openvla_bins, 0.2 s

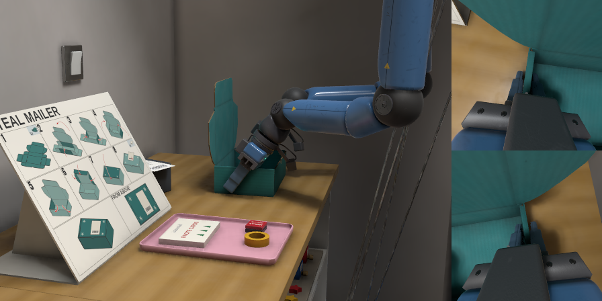R 66 28 1664, -55 72 42, 24 -34 91, 18. L 15 87 1447, -58 79 20, 24 -7 97, 18. Camera 401, 0 -98 -20

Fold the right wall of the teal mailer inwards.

129 133 131 128 128 128 26 128 128 128 128 128 128 35
